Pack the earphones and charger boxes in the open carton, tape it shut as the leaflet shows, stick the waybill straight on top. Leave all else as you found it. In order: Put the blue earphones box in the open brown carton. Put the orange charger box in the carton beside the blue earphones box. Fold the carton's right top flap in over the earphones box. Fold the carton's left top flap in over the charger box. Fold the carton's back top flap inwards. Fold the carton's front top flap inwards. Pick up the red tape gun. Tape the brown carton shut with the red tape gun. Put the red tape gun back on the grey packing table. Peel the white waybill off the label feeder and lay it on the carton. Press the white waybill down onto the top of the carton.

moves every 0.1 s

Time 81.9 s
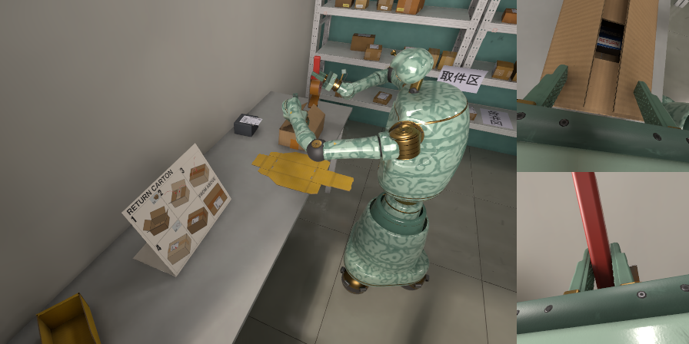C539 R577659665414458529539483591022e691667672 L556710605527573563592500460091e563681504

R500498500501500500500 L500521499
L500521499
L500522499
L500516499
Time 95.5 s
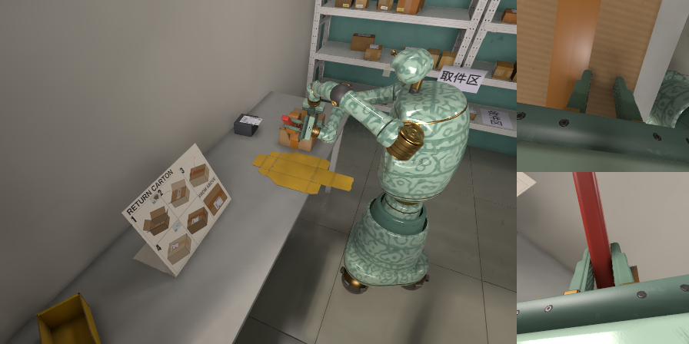C539 R533682568405471507527429565022e621685625 L576717625508595529592504461030e588640544

R510483524488500506500e510505517
R507489516493500503500e506502511
R503496508e502498506
Re500497503
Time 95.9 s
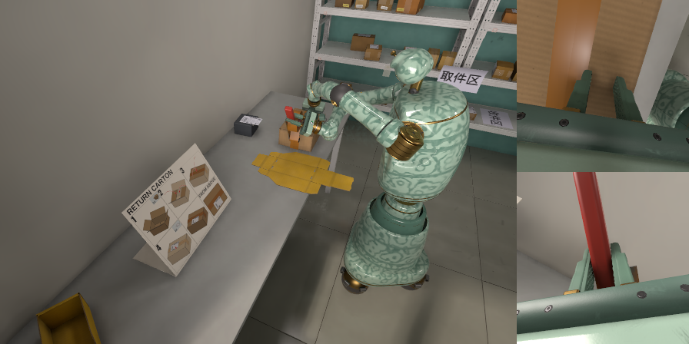C539 R535678573406467511530439574022e624688629 L576717625508595529592504461031e588640544

R500500502504501499500
hold
hold
R496495492 L501477498500502501500e496489493
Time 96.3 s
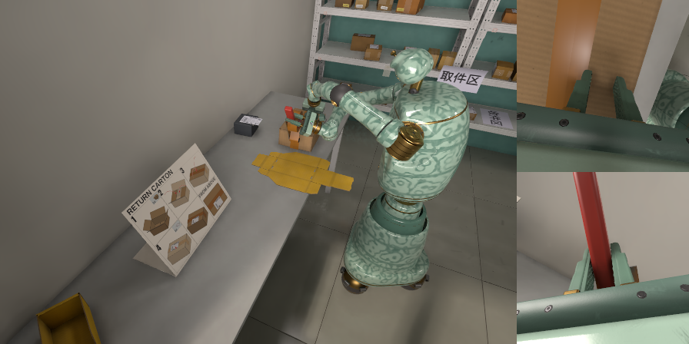C539 R535678573406467512531439573022e624688629 L576717625508596528592504461030e588640544

R493491484 L501449496500503502500e492479485
R495490485e494495491 L500432494500503503500e491478483
Re497496495 L500432493500504503500e492483485
R501498499 L500434494500505504500e494488487
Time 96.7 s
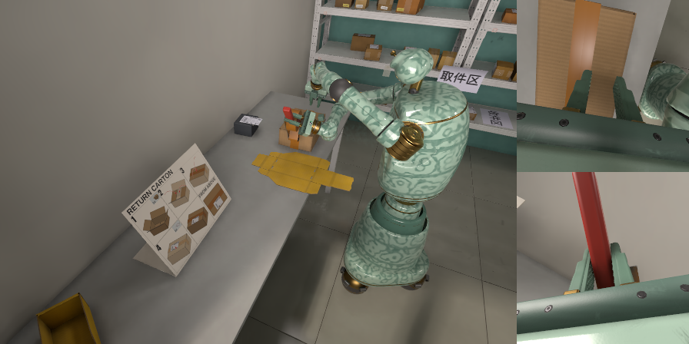C539 R533676569406468511530437572022e621686625 L576690624506596529589508456031e585632538

L500436494501505504500e496490491
L498439490501505503500e498490494
L497443486500505503500e498493492
L493450479500506504500e494491487
